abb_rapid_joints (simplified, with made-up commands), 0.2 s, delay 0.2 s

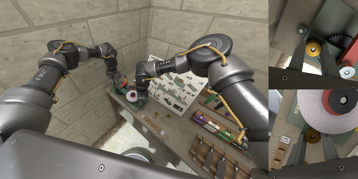R joints 102 -12 -123 85 -56 15 -91, 484 47 67, 0 0 -100, 99 15 0, 28. L joints 93 25 -112 65 -72 11 -62, 630 292 67, 0 0 -100, -23 -97 0, 27. Torso joints 775. Base. Camera 126 17 618, 64 14 -76, 21 -98 0
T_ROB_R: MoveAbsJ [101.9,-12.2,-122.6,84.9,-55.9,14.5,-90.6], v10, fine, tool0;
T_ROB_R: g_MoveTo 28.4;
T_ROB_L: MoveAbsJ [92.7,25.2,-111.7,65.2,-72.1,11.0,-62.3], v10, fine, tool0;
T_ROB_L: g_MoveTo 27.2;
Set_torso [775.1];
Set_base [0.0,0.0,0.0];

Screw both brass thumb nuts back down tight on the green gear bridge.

T_ROB_R: MoveAbsJ [96.0,-10.2,-114.7,83.0,-65.2,8.9,-46.5], v200, fine, tool0;
T_ROB_R: g_MoveTo 0.0;
T_ROB_L: MoveAbsJ [95.9,23.9,-122.0,67.9,-63.8,15.7,-106.0], v300, fine, tool0;
T_ROB_L: g_MoveTo 0.0;
Set_torso [783.6];
